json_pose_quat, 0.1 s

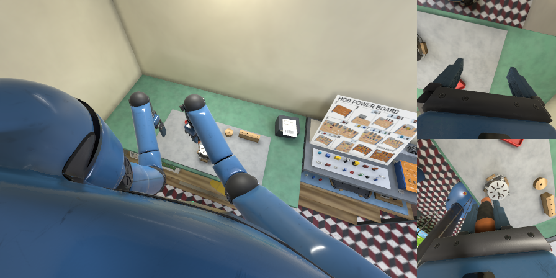R 430 243 228, 0 0 -100, 97 -25 0, 30. L 400 480 166, 0 0 -100, -10 99 0, 94. Base. Head 25 60. Camera 90 28 912, 45 21 -87, 43 -90 0
{"right": {"position": [0.430, 0.243, 0.228], "rotation": [0.000, -0.789, -0.614, 0.001], "gripper": 0.030}, "left": {"position": [0.400, 0.480, 0.166], "rotation": [0.000, 0.052, -0.999, 0.001], "gripper": 0.094}, "base": [0.000, 0.000, 0.000], "head": [0.441, 1.053]}

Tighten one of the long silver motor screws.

{"right": {"rotation": [0.000, -0.621, -0.784, 0.001], "gripper": 0.024}, "left": {"position": [0.400, 0.480, 0.165]}, "head": [0.438, 1.053]}
